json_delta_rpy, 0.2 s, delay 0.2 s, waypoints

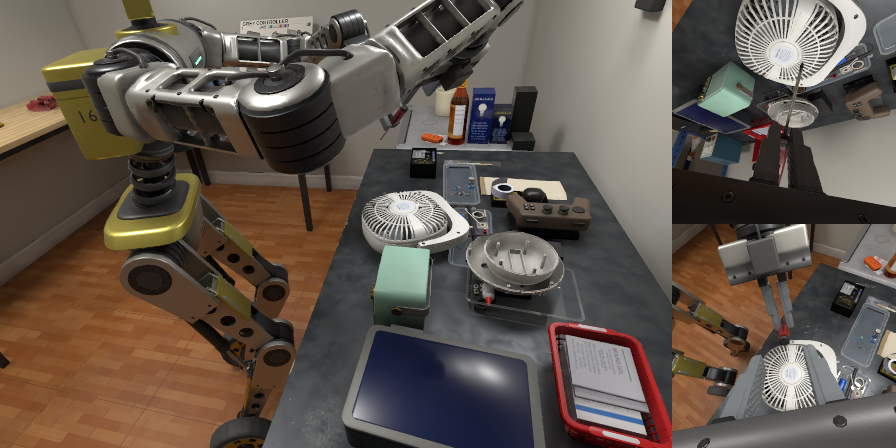R 484 -168 1084, -15 70 -70, 95 30 9, 39. L 463 -76 1004, 26 -58 -77, 95 30 9, 9. Base. Camera 251 -783 1271, 9 82 -57, 98 -17 -8

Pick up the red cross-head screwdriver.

{"right": {"position": {"x": -0.3, "y": -0.5, "z": 0.1}, "rotation": {"roll": 0.2, "pitch": 0.1, "yaw": -1.0}}, "left": {"position": {"x": -0.2, "y": -1.3, "z": -0.4}, "rotation": {"roll": -0.1, "pitch": 0.2, "yaw": 0.2}, "grip": 0.00}, "base": {"forward": 12.5, "left": 0.1, "turn_left": 4.4}}
